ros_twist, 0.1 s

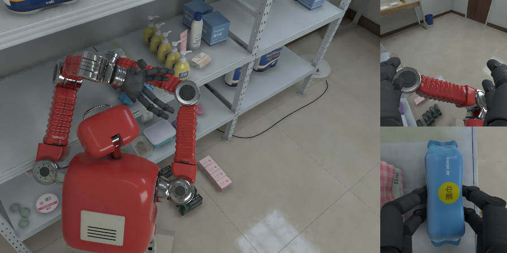R 580 33 820, 26 -29 -92, -71 -70 2, 30, tips 18 -22 147, 18 24 147, -18 24 147, -18 -22 146. L 273 -162 1167, 18 -88 -43, -98 -15 -11, 126, tips 18 74 147, 18 -74 147, -18 -74 147, -18 74 147. Camera -459 -259 1913, 64 1 -77, 12 -99 9

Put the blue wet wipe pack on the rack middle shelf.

right_twist: {linear: {x: 0.000, y: 0.000, z: 0.000}, angular: {x: 0.00, y: 0.00, z: 0.00}}
right_gripper: {position: 0.015}
right_thumb: {thumb_x: 0.000, thumb_y: 0.000, thumb_z: 0.000}
right_index: {index_x: 0.000, index_y: 0.000, index_z: 0.000}
right_middle: {middle_x: 0.000, middle_y: 0.010, middle_z: 0.001}
right_ring: {ring_x: 0.000, ring_y: -0.010, ring_z: 0.004}
left_twist: {linear: {x: 0.000, y: 0.000, z: 0.000}, angular: {x: 0.00, y: 0.00, z: 0.00}}
left_gripper: {position: 0.126}
left_thumb: {thumb_x: 0.000, thumb_y: 0.000, thumb_z: 0.000}
left_index: {index_x: 0.000, index_y: 0.000, index_z: 0.000}
left_middle: {middle_x: 0.000, middle_y: 0.000, middle_z: 0.000}
left_ring: {ring_x: 0.000, ring_y: 0.000, ring_z: 0.000}
